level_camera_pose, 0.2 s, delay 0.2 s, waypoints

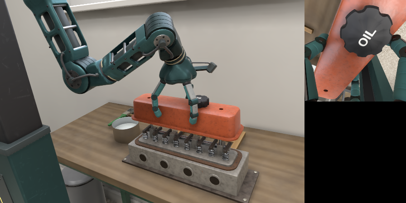R 52 289 631, 0 100 0, -55 0 -84, 106, tips 0 -61 155, 53 30 154, -53 31 153. Base. Camera 498, -4 37 93, 100 10 0
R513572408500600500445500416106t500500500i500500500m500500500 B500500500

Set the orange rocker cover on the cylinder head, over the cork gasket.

R513579408501600501446501416091t500530498i483490499m517490499
